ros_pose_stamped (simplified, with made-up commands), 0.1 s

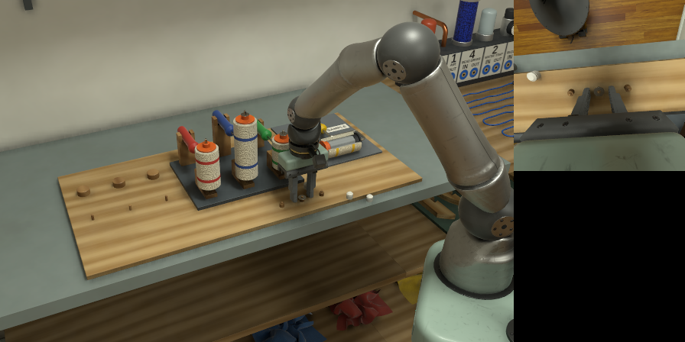R 450 -104 31, 0 0 -100, 71 71 0, 34. Base. Camera 144 995 825, 30 -79 -54, -94 -35 -1
pose: {position: {x: 0.4503, y: -0.1043, z: 0.0311}, orientation: {x: 0.384, y: 0.923, z: 0.001, w: 0.001}}
gripper: {position: 0.0339}
base: {forward: 0.0000, left: 0.0000, turn_left: 0.000}

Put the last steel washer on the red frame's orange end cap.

pose: {position: {x: 0.4503, y: -0.1043, z: 0.0310}, orientation: {x: 0.384, y: 0.924, z: 0.001, w: 0.001}}
gripper: {position: 0.0129}
